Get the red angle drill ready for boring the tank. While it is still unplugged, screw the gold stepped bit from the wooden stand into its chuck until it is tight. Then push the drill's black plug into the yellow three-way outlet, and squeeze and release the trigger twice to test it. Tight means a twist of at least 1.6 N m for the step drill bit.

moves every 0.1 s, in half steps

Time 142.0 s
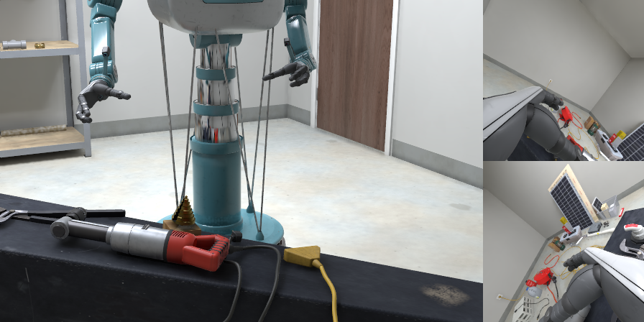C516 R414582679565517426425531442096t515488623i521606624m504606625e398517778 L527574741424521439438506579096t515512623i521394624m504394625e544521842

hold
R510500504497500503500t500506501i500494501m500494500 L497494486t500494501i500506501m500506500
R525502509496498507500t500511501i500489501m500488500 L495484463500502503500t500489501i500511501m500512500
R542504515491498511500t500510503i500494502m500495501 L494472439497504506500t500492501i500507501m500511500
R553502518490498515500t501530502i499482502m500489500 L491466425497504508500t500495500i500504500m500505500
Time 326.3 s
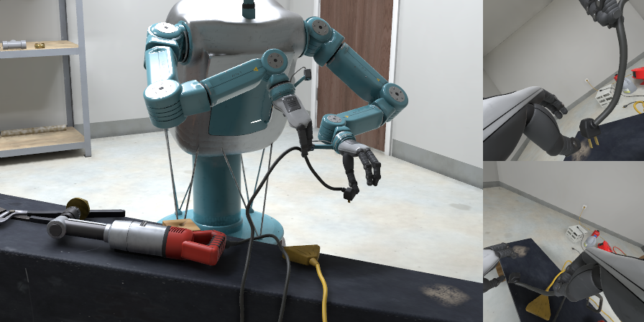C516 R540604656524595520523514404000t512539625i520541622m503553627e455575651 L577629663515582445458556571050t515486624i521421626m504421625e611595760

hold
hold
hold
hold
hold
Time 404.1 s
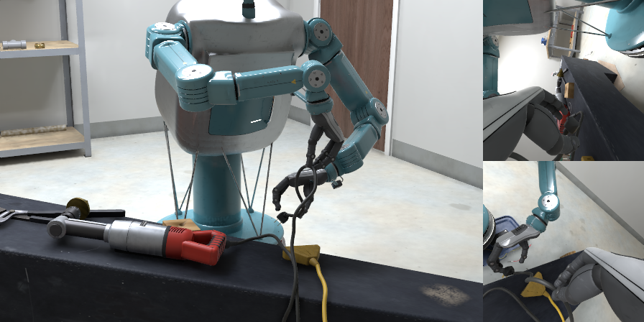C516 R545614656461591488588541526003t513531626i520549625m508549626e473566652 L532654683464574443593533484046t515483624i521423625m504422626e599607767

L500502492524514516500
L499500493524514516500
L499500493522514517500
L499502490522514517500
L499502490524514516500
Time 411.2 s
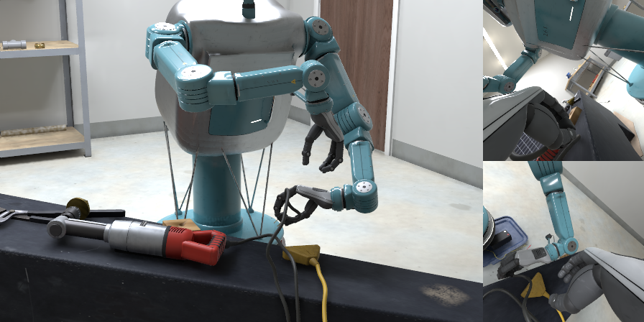C516 R545613658463592490589539524035t515522624i521571625m504572625e471567652 L528657680428570495569569475020t516471624i519435625m503436625e580604732

R463496545509530480500t500502500i500498500m500498500 L499500499500500500500
R465502536510530482500t501511498i500493499m500496499
R464506529512532486500t503527490i499482494m501489497e436520495 L500498500
R466508525513532487500t500502500i500498500m500499500
R469510519513532490500t499487503i500508502
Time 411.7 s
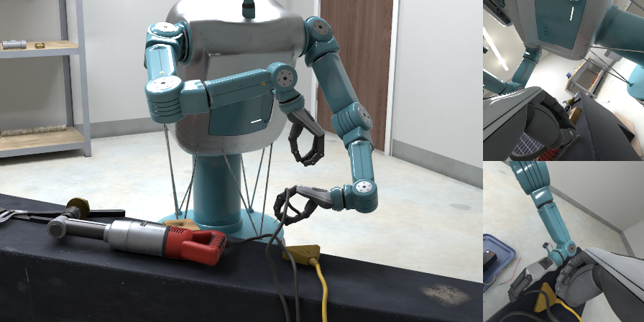C516 R536614668477597507597523501001t517544619i520557622m504563623e454573650 L528657680428570495569569476020t516471624i519435625m503436625e580604732

R470512515514532492500m500505502 Lt500465485i501524491
R470514512514534495500
R472516511514534495500
R473516507514534495500 Lt500466485i502523491
R474516505513532496500 Lt500467486
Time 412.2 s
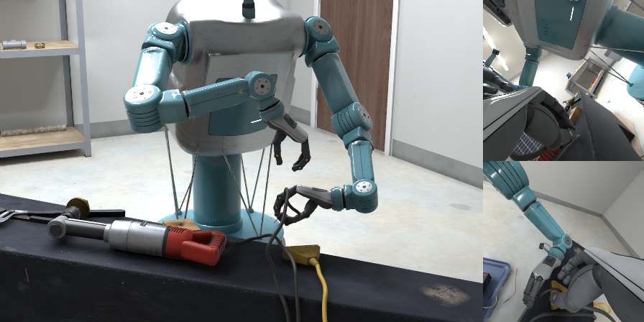C516 R530617671487596523595519477027t515526624i521568625m504568625e441579652 L528657680428570495569569476020t515471624i519435625m503436625e580604732

R476518504514532497500 Li500521492
R477518502514534497500
R477520500514534497500 Lt502468487i497519493
R479520501514534500500 Lt502467486i499520492
R480520500514534500500
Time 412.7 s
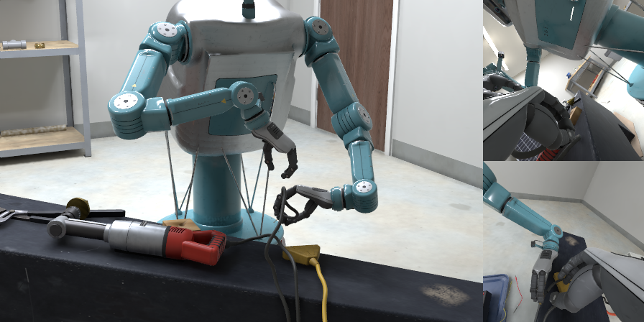C516 R524622672498593537585521451027t515526624i521568625m504568625e431584656 L528657680428570495569569476021t513471624i521435625m503435625e580604732

R482520498513532499500
R483520494513532499500 Lt503466485i498520492
R485522496514534500500e474508514
R486522494516534499500
R486522494516534499500
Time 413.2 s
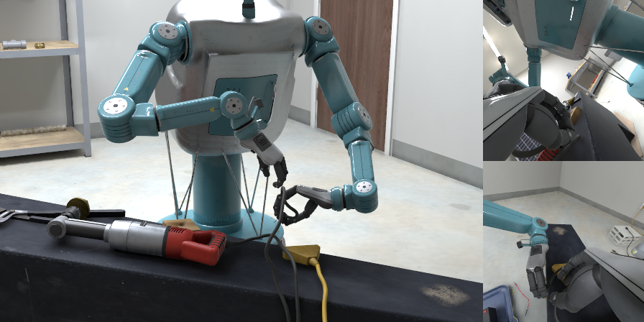C516 R520628672513587548565529430027t515526624i521568625m504568625e424587660 L528657680428570495569569476021t513471624i522436625m504435625e579604732

R489520494513534499500 Lt504465485i498521492m501513495
R490520493513534499500
R493522493514532500500
R494522491514532500500
R494520491513534499500 Lt505466485
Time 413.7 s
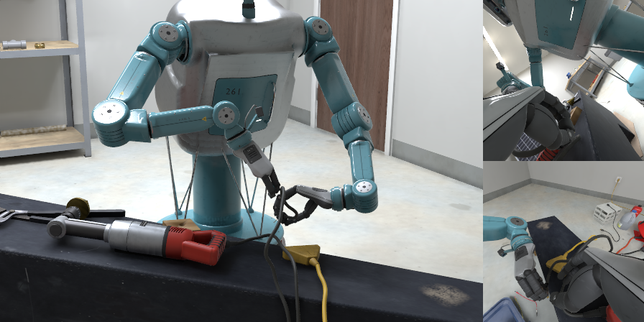C516 R518633670529580553542539418027t515526624i521568625m504568625e420590665 L528657680428570495569569476021t513471624i523436625m504434625e579604732

R494520491514534497500 L500500500
R497520491514534497500
R500520492514532497500 Lt505467486i498520492m500512495
R502520493514532497500e496512513
R503520492516534496500
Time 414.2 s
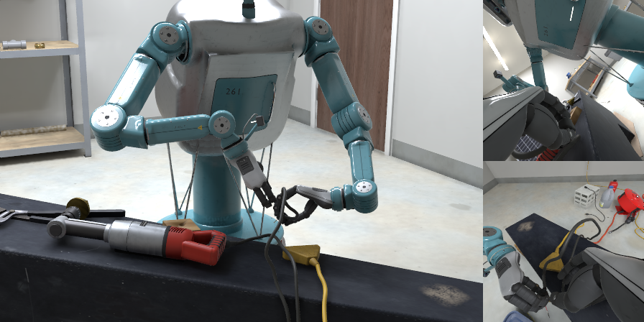C516 R518638668547572551517549415027t515526624i521568625m504568625e418594669 L528657680428570495569569476021t514471624i522436625m504435625e579604732

R504520493516534496500
R504518493516532496500
R507516493514532495500
R507516493514532495500
R510516496517532495500
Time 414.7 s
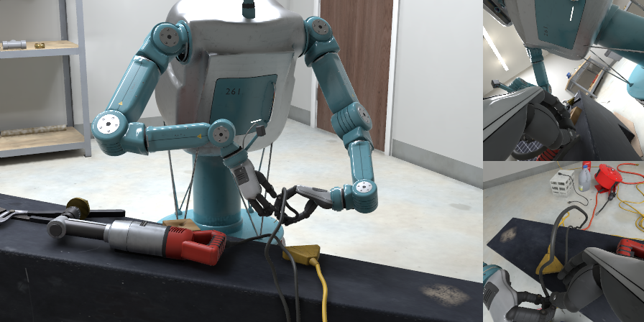C516 R520642666562564545497560420027t515526624i521568625m504568625e418599674 L528657680428570495569569476021t515471624i522435625m504435625e579604732

R511516495517532495500
R511516495516532493500
R513516496516532493500e508518517
R514514497518532493500
R516514499518530493500
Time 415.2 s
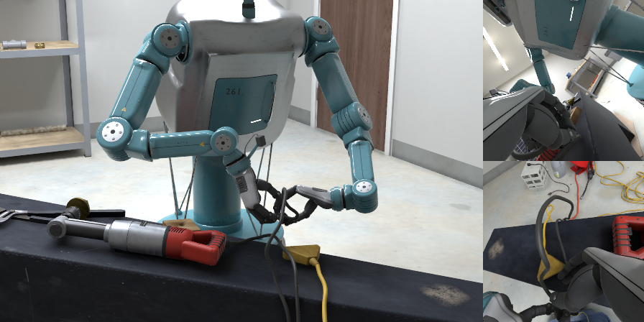C516 R524646664578553533478573436027t515526624i521568625m504568625e420604679 L528657680428570495569569476021t515471624i522435625m504435625e579604732

R520514497514522495500
R525514498511512497500
R528512498510506499500
R527510499507504499500
R517506500
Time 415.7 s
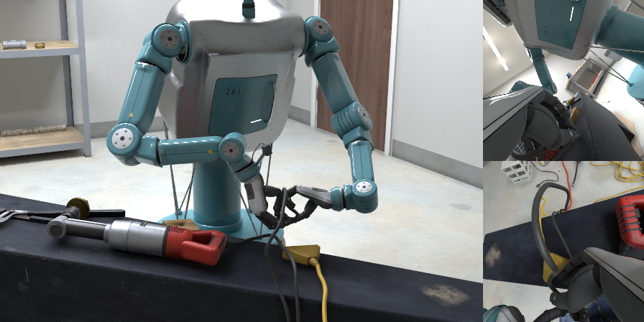C516 R531649663584547528473580447027t515526624i521568625m504568625e427608681 L528657680428570495569569476021t515471624i522435625m504435625e579604732

hold
hold
hold
R507506502
R515512504
R518514505
